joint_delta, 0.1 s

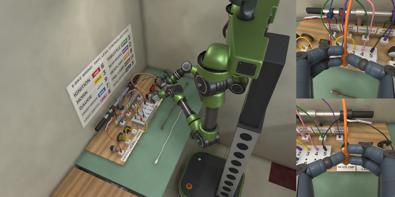R joints 3 -18 117 50 -62 50, 521 -163 206, 81 1 -58, 7 -99 7, 2, tips 0 -9 127, 12 10 131, -12 11 132. L joints -40 -9 111 -9 -48 117, 509 4 208, 77 25 -59, 17 -97 -19, 3, tips 0 9 126, 12 -11 130, -12 -12 131. Torso joints 766. Base. Camera -56 1001 1390, 35 -60 -72, -90 -44 -7

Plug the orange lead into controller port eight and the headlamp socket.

R501502374642633276498t500514490i500487492m500485490 L497500494487521511497t500489493i500511493m500513492 B500500500
